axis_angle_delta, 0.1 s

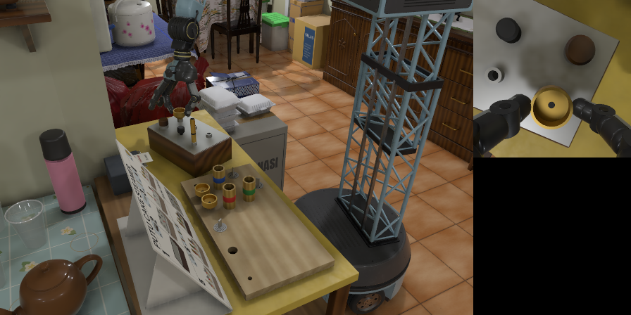R 716 -86 942, 16 21 -97, 79 -62 0, 41, tips 0 -34 176, 30 99 175, 0 31 178, -30 104 173. Camera 828 1239 1595, -20 -81 -55, -97 24 -1

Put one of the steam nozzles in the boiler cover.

position: 0.0 0.0 0.0; gripper: 4.3; thumb: 0.0 -0.1 0.0; index: 0.0 0.0 0.0; middle: 0.0 0.1 0.0; ring: 0.0 0.2 -0.1
